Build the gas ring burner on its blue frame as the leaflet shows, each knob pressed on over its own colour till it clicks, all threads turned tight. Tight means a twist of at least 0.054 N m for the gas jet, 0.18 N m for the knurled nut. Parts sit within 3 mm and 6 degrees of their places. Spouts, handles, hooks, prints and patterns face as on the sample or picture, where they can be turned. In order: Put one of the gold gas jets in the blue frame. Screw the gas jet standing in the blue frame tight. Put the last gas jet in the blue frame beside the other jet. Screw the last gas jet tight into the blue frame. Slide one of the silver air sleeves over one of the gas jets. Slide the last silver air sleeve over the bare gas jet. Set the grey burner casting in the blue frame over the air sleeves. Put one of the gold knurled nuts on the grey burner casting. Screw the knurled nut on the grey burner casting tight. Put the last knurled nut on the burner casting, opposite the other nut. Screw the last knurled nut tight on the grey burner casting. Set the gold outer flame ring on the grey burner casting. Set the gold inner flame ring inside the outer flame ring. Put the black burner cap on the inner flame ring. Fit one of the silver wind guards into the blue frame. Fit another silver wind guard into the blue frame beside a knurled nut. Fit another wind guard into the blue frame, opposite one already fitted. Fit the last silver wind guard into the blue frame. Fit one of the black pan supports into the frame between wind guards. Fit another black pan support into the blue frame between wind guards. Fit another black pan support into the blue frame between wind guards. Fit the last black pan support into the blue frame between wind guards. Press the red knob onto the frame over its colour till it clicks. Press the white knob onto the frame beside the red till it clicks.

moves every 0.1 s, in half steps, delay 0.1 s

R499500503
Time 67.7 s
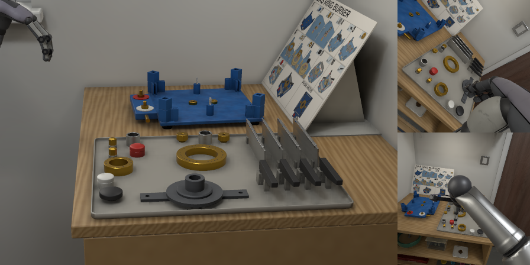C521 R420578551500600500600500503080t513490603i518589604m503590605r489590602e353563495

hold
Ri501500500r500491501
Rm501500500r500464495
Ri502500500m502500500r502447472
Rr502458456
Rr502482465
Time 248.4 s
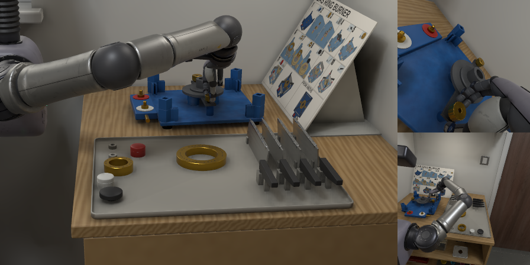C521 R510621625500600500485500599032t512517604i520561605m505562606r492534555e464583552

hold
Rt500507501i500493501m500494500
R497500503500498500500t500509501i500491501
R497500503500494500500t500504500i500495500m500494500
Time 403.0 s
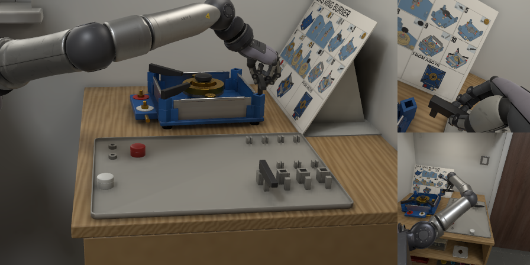C521 R538604611505593537599500486007t511529605i521547606m505549605r492536547e455569550

R476488638500526500500
R474488637502526499500t505520492
R471488636502528499500
R466488636502528499500
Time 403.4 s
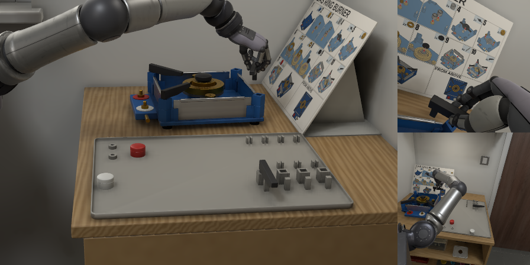C521 R535602631509593536597500474007t512529605i521547606m505549605r492536547e457562564

R462488636500528500500e498482633
R459488635499530498500e491494638
R460490630499530498500
R461498617501528497500
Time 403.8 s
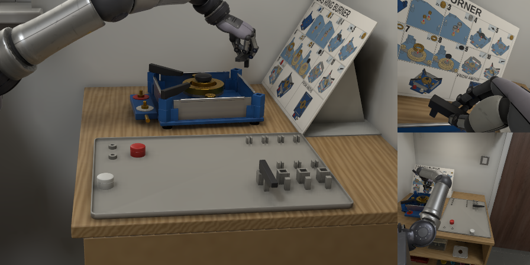C521 R529601656516593533590500456007t512529605i521547606m505549605r492536547e457558593

R463510598502522499500
R472524566502516499500
R481534538500510500500
R492526517
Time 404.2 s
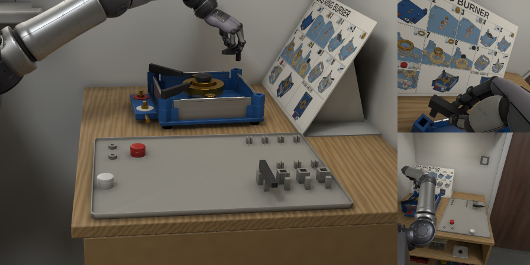C521 R524603672521593531584500445007t512529605i521547606m505549605r492536547e454561608

hold
hold
hold
R496498500
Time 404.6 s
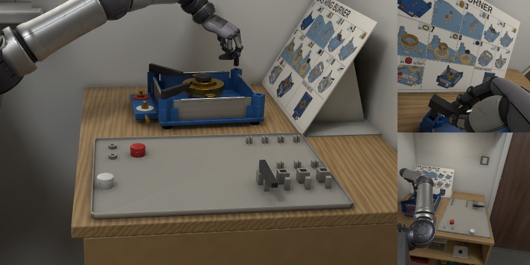C521 R524606673521593531583500444007t512529605i521547606m505549605r492536547e454562609

hold
hold
R495502498504510498500
R493508499507518497500
R493510499
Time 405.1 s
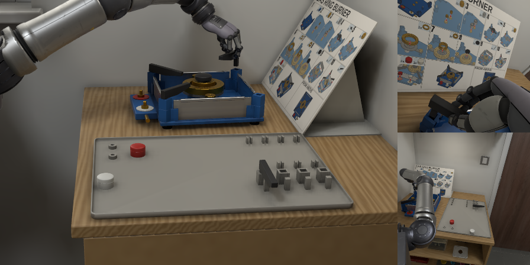C521 R524607673522592531581500442007t512529605i521547606m505549605r492536547e454562609

R494510501504510498500
R496508500
R496510500
R497506499
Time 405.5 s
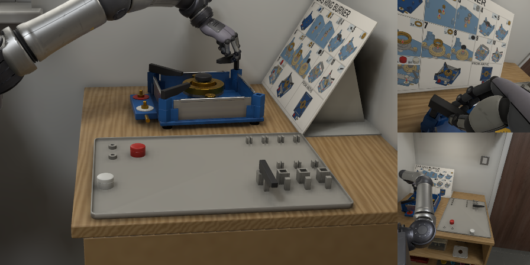C521 R523609673525592532578501437007t512529605i521547606m505549605r492536547e453562610

hold
hold
hold
hold
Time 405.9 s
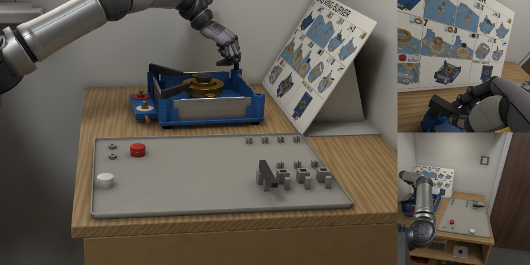C521 R524610673525592532578501437007t512529605i521547606m505549605r492536547e454563610

hold
hold
hold
R496494500
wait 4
R497506499
R497514499
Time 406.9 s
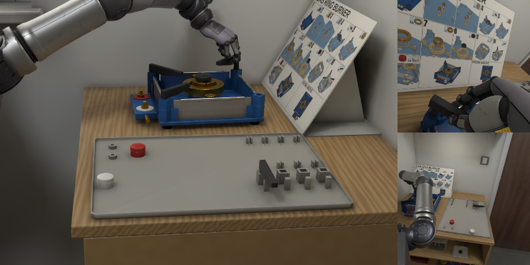C521 R523610673525592532578501437007t512529605i521547606m505549605r492536547e454562610

R497520499e507512497
R497520499
R497516499
R496512500
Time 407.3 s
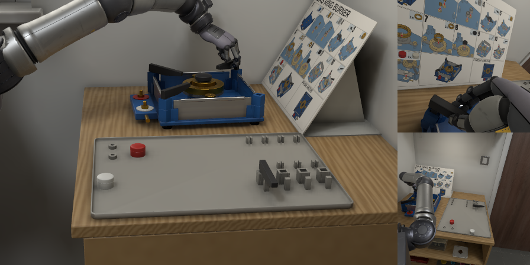C521 R523613673525592532578501437007t512529605i521547606m505549605r492536547e454564609

hold
hold
hold
hold
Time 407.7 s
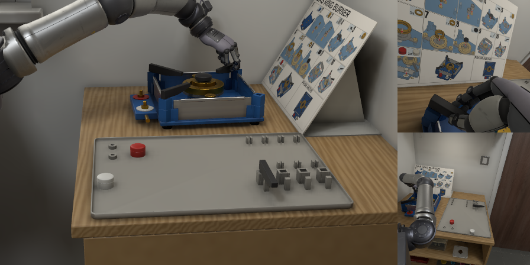C521 R523615673525591532578501437007t512529605i521547606m505549605r492536547e455564609

Rt502510497i499494498m500496499
R498494501t499500500i500499500m500499500
Rt500499500i500502500m500501500
Rt500498500i499503500m500503500
Rt501497499i500504499m500504499
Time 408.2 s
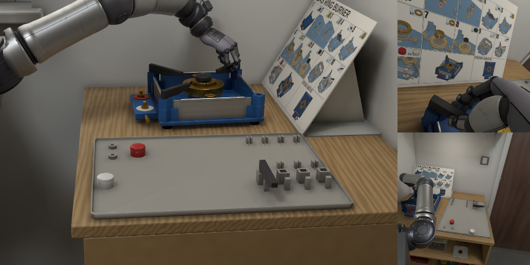C521 R523614673525592532578501437010t511527605i521549606m505550606r492536547e455564609

Rt501494499i500509499m500507499r500499502
Rt501496500i500507500m500504500r500498505
Rt500498500i499504500r500498506
R497488499t500498500i499502500m500502501r500499505
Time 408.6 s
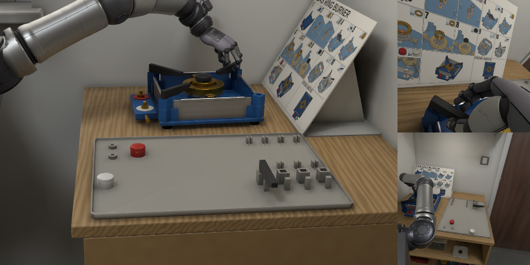C521 R523614673525592532578501437022t512522605i520557606m505556605r492535550e455564609

R497472499m500502500r500499504
R499452494500498500500r500500502
R502434484500496500500
R509436459500490500500r500500501
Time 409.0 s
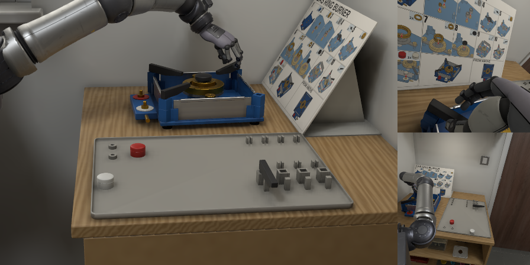C521 R523611673524592532578501437025t512521605i520558606m505558605r492534555e454563609

R518454429500484500500
R527480400500478500500e522476384
R532498380500472500500e525488364
R530508372498470501500e519500355
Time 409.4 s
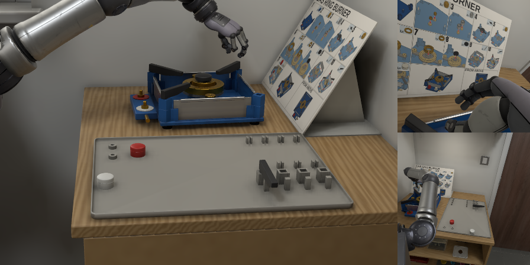C521 R527603661521592534584501445025t512521605i520558606m505558605r492534556e456557592

R529510368498470501500e510510359
R526510367498472501500e502520362
R524510368500472500500e496530367
R524512366500472500500e489540372
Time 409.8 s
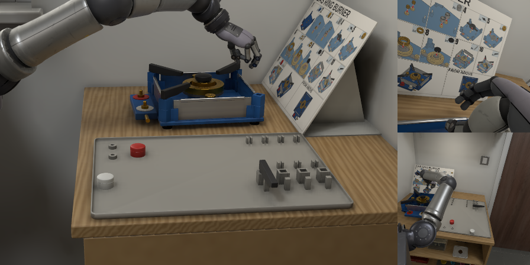C521 R532605638515592537592501460025t512521605i520558606m505558605r492534556e457560568

R521512365499474498500e483550379
R518512364497474499500
R516512365497476499500
R515512366498476501500
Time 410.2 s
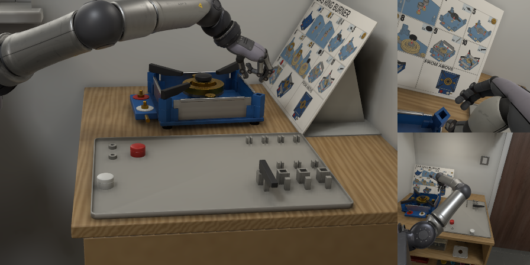C521 R535606618510592538596500473025t512521605i520558606m505558605r492534556e455566553

R512512365498478501500
R510512365498478501500
R508512364498478501500
R506512365498480501500
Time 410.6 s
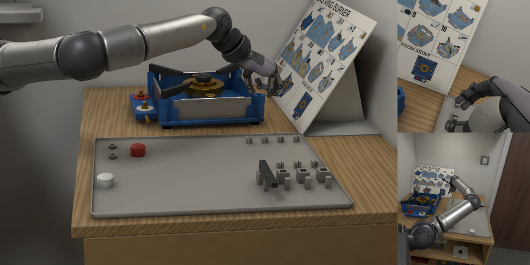C521 R538609592504592539599501488025t512521605i520558606m505558605r492534556e449580536

R503512364499480498500
R501512365499482498500
R499512364497482499500
R497512364498484501500
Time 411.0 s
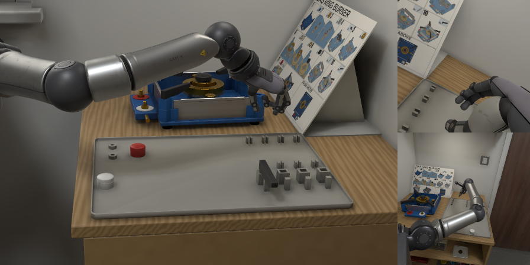C521 R538611572501592539600500498025t512521605i520558606m505558605r492534556e446589531

R493512366498484501500
R492512369497486499500
R489512372497486499500
R490512389497490499500
